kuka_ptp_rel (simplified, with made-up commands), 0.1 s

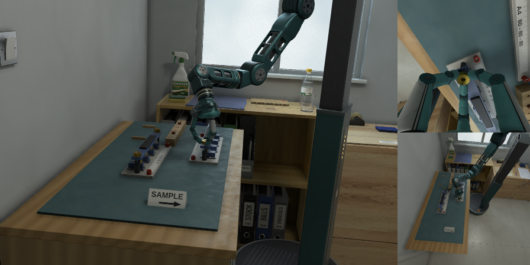R joints -59 32 66 40 -95 98, 266 445 948, 0 -1 -100, 83 -56 1, 20, tips 0 -19 151, 15 9 151, -16 9 152. Torso joints 813. Base. Camera -368 1832 1409, 41 -87 -27, -90 -44 5

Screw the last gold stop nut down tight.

PTP_REL {A1 -0.64, A2 -2.30, A3 3.95, A4 -3.21, A5 5.19, A6 10.27}
GRIP(5.8)
